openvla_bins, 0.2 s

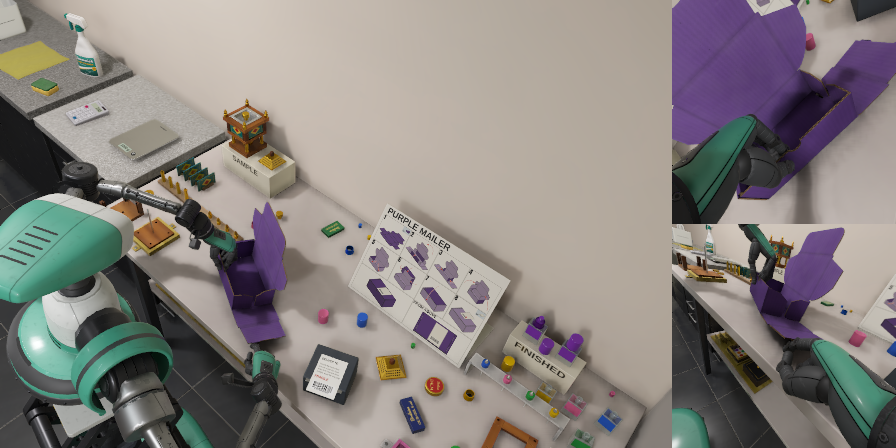R -239 403 1588, -42 38 82, 23 -83 51, 0, tips 33 78 94, 29 110 121, 5 40 64, -10 38 58, -22 37 54. L -346 129 1743, -18 76 62, -97 -2 -26, 0, tips 16 -40 124, 21 -53 126, 5 -51 123, -13 -47 121, -27 -49 109. Base. Camera 2267, 5 -70 -71

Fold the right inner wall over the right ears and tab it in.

128 126 127 128 128 128 0 128 128 128 128 128 128 128 128 128 128 128 128 128 128 128 124 137 133 138 133 124 0 128 128 128 128 128 128 128 128 128 128 128 128 128 128 128 128 128 128
